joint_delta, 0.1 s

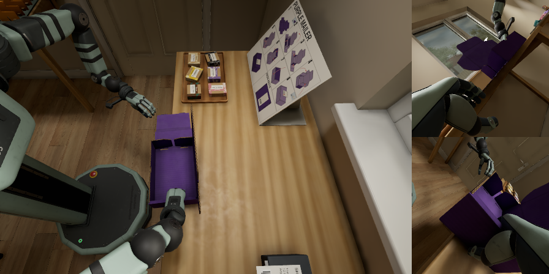R joints 90 40 69 83 37 -26 -125, 510 -132 793, 2 3 -100, 6 100 3, 4, tips 11 28 104, 17 44 103, 4 47 103, -10 48 101. L joints 71 65 24 104 -69 -10 -114, 390 246 763, 54 -46 -71, -55 45 -70, 37, tips 13 -15 104, 18 -64 106, 3 -65 105, -11 -65 102. Torso joints 686. Base. Camera 599 -265 1476, 3 48 -88, 100 -7 0

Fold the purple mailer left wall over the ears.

R487493493492495505495496t504524489i500492497m500499499r500499500 L429458555459484526502503t500501500i500499500m500499500r500499500 T498 B500500500
